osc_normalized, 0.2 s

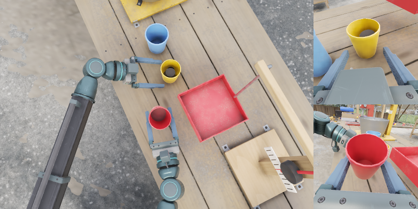R 806 -19 113, 86 49 -12, 50 -87 0, 61. L 958 33 39, 39 -81 -43, -90 -43 -1, 80. Camera 654 -69 939, 21 8 -97, 34 -94 0

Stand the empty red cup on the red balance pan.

[0.000, 0.000, 0.000, 0.000, 0.000, 0.000, -0.35, -0.032, 0.069, 0.000, 0.000, 0.000, 0.000, -1.00]
